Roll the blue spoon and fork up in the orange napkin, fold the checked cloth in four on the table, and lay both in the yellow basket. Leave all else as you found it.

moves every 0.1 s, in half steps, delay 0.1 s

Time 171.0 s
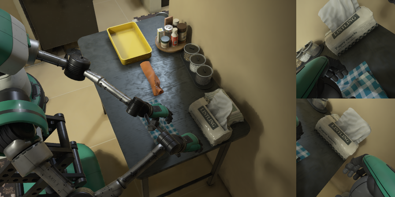C552 R534750380500600499580500560050t515515624i521579625m504579625r487580622l473582609e448712316 L512767421504600503410504457050t515485624i521420625m504421625r487421622l472418609e422715464

hold
hold
L498502499
hold
hold
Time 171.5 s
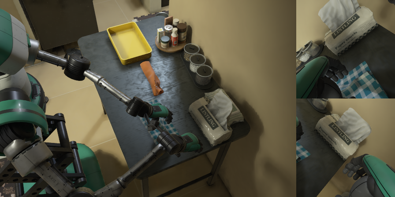C552 R534750380500600499580500560050t515515624i521579625m504579625r487580622l473582609e448712316 L512768422504600502410505457050t515485624i521420625m504421625r487421622l472418609e421715464

hold
L504506482500504500500t500497500m500501500r500502500l500503500e507488488
L510512465499508502500t501493500i500503500m500502500e512478472
L512516462499508502500t500498500i500502500l500502500e513476469
L506520472500506500500t500497500i500502500l500501500e511482476
L499518485t500502500i500502500m500501500e506490489
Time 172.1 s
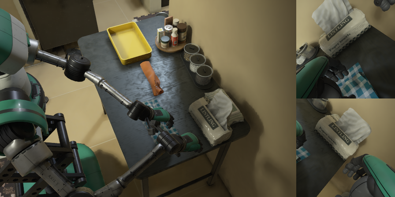C552 R534749380500600499580500560050t515515624i521579625m504579625r487580622l473582609e448712316 L513769417503600502408504460045t515482624i521422625m504422625r487422622l472420609e423711460

L495516492e501496498
L491514497i500501500e501500503
L489512494e500500506
L487512495
L487512495
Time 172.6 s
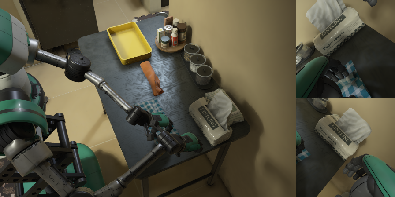C552 R534750380500600499580500560050t515515624i521579625m504579625r487580622l473582609e448712316 L512774414504600502408504461044t515483624i521424625m504423625r487423622l472421609e424710459

hold
hold
hold
L498504499
L498508499
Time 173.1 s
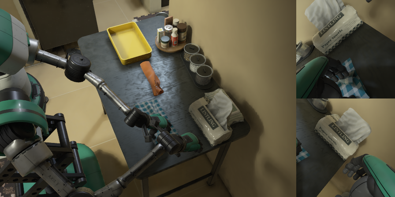C552 R534749380500600499580500560050t515515624i521579625m504579625r487580622l473582609e448712316 L511776413503600502408504461044t515483624i521424625m504423625r487423622l472421609e424711459

L498508499
hold
hold
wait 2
L501504503t500507500i500494500m500495500r500495500l500495500
L503504503t501515500i500489500m500489500r500489500l500489500
